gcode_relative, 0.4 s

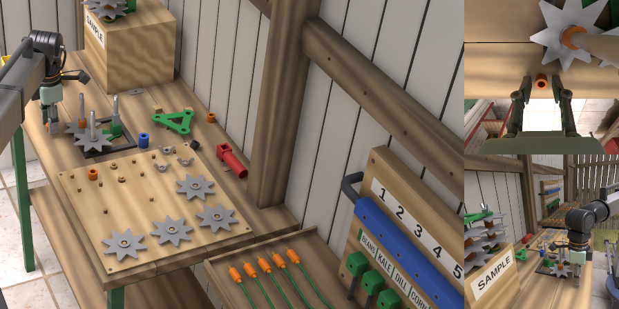R 704 -422 -7, 0 0 -100, -100 -4 0, 36. Base. Camera -866 -1 1184, 67 -41 -62, -46 -88 10

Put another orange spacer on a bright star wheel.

G91 G1 X0.0 Y0.0 Z0.0 A0.0 B0.0 C0.0 S9.3
